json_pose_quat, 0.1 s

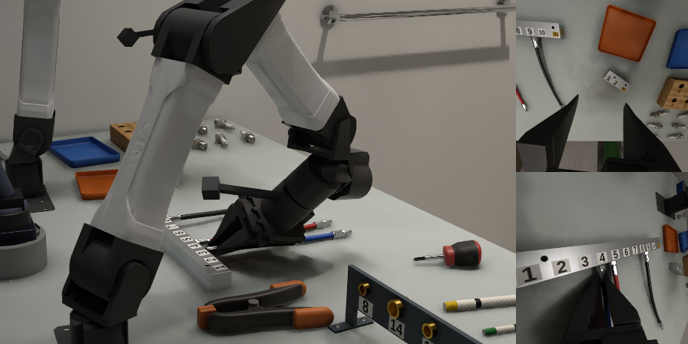R 270 -73 818, -40 56 -72, -9 76 64, 10. L 311 242 955, 0 2 -100, 4 100 2, 75. Camera -97 -1124 1278, 36 88 -30, 93 -37 2
{"right": {"position": [0.270, -0.073, 0.818], "rotation": [0.179, 0.110, -0.922, -0.327], "gripper": 0.010}, "left": {"position": [0.311, 0.242, 0.955], "rotation": [0.001, -0.019, -1.000, -0.008], "gripper": 0.075}}

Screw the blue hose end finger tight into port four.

{"right": {"position": [0.270, -0.072, 0.819], "rotation": [0.180, 0.090, -0.957, -0.207], "gripper": 0.000}, "left": {"rotation": [0.001, -0.018, -1.000, -0.008]}}
